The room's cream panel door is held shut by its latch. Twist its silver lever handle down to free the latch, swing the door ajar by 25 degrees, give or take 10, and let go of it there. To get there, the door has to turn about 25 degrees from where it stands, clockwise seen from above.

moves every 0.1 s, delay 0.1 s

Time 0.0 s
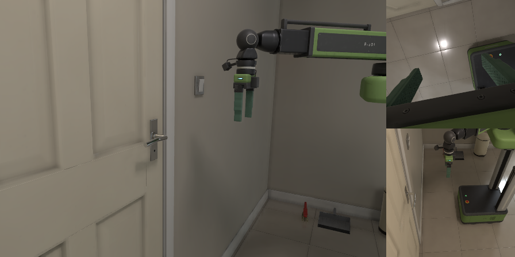C511 R550536494500600500547500588110e575469498

hold
R497500499502498501500
R494500499505495502493
R489499498509490503500
R484498497512486504495
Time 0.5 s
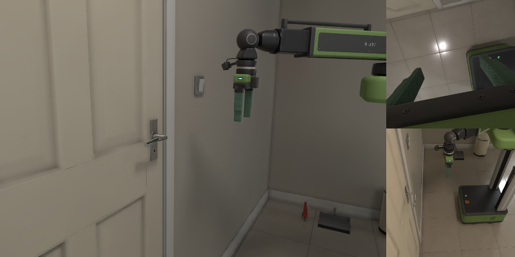C511 R549536493499600503544498590103e574469497

R481496496514484505500
R480494496515483506496
R480492496515483507500
R480490495515483507495
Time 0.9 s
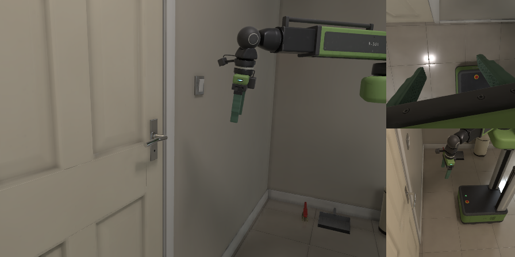C511 R544535492492598517529486595094e573469488

R480489495515483506500
R479487495515483506496
R479485495515483506500
R479484495515483506495
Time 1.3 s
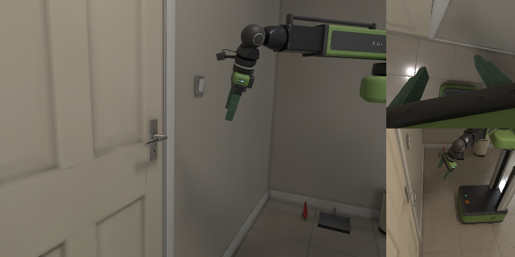C511 R536531490479592533508468594085e573469478

R479482494515483506500
R479481495515483506495
R479480494515483506500
R479478494515483506496
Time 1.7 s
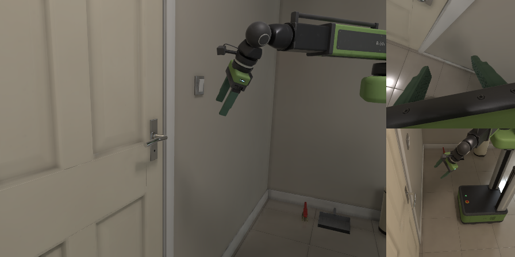C511 R529526489467584542494454588075e575469470

R479477494515483507500
R479476493515483507495
R479476493515483506500
R479475493515483506496
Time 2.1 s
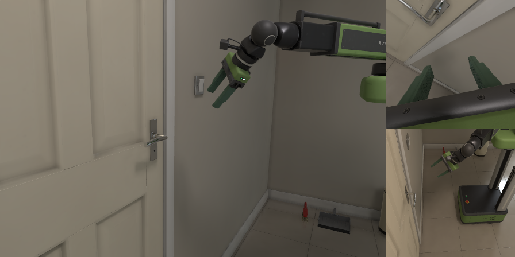C511 R521517486450572548480436574066e577469465

R479474492515483506500
R479474492515483507500
R479473492515483507500
R479473492515483506500
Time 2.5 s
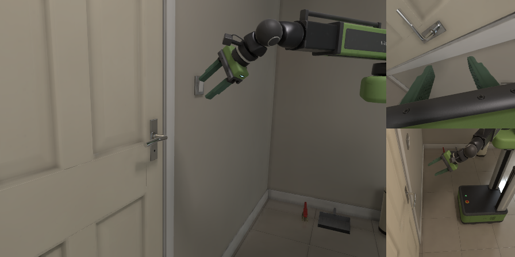C511 R514509484435559548471423556062e579469463

R480473491515482506500
R480473491515482506500
R480473491515483507500
R479473491515483507500
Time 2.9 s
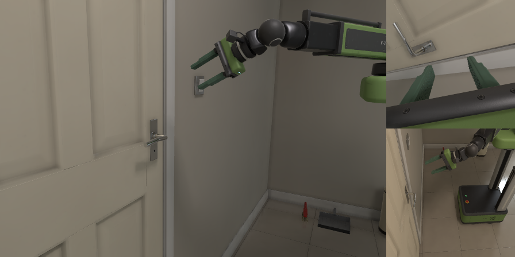C511 R508501481424548544467413537062e581469463

R481476491514484506500
R484480492512486505500
R490485495508491504500
R495492497504495502500
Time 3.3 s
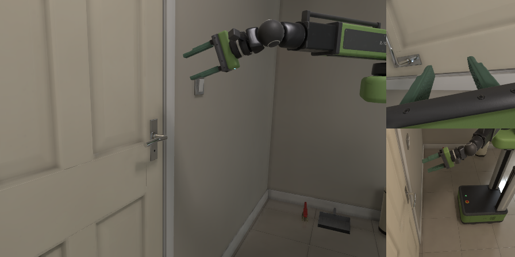C511 R501493478413535535468407516062e581469465

R498496499
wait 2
R500500500500500500500
R500501500
R500505500e500505500
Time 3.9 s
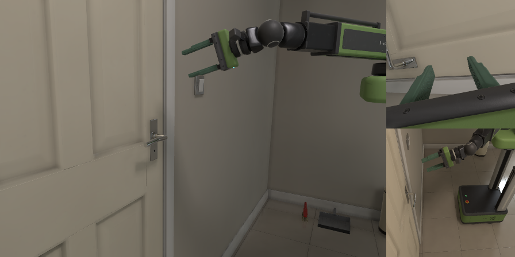C511 R500491477411532532470405511062e582469466

R500511500e500512500
R500518500e500519500
R500524500e500523500
R500530500e499526500
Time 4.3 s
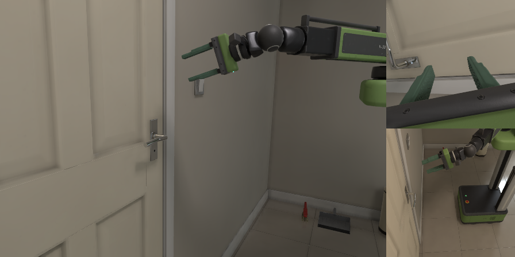C511 R500495477411532532470405511062e582472466

R500533500e499528500
R500533500e499528500
R500532500e499528500
R500531500e499528500
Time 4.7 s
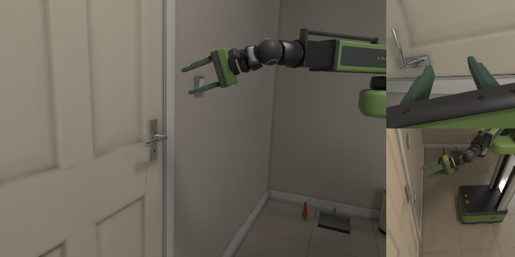C511 R500504477411534532468406511062e581482466

R500531500e499528500
R499531500e499528500
R500530500e499528500
R500530500e500528500
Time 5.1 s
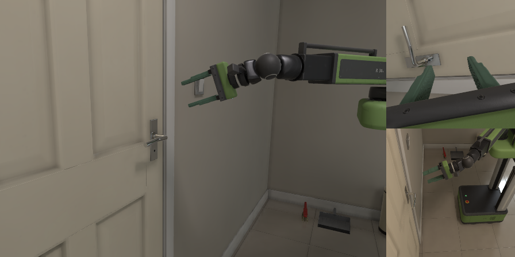C511 R500516477412534532468406512062e581492466

R500531500e500528500
R500530500e500528500
R500530500e499528500
R500530501e500528500
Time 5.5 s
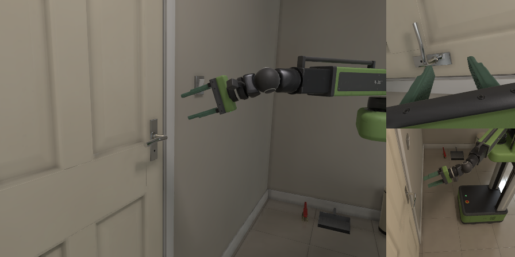C511 R500526477412534532468406512062e581502466

R500531500e499528500
R500530500e499528500
R500530500e499528500
R500528500e500528500
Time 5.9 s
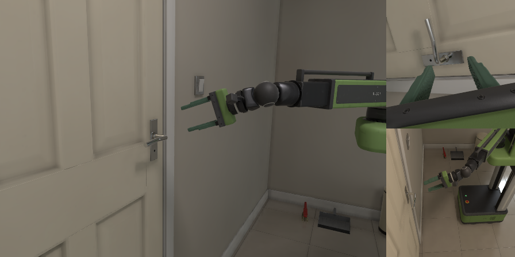C511 R500536477412534532468406512062e581512466

R500524500e501528500
R499518500e501522500
R500511500e500513500
hold
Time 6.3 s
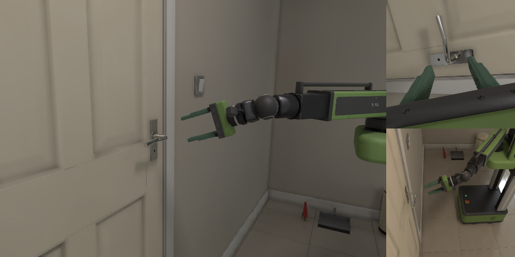C511 R500543477411533532469405511062e582521466

hold
hold
R487503497499497499496
R473506493497493498492
R458510490496489497500
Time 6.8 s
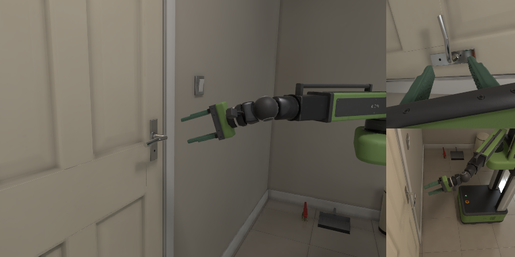C511 R499545477411533532469406511060e581523467

R451513488494487495496
R449516488493485494500
R450518489493485493497
R456519491493486492500
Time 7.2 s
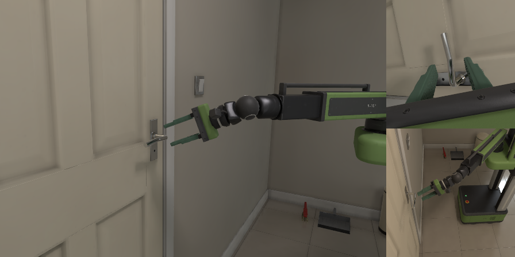C511 R483549473409539517463408512050e567523471

R463518492494487492500
R473515495495490493500
R482511496496493495500
R490506498498496497500
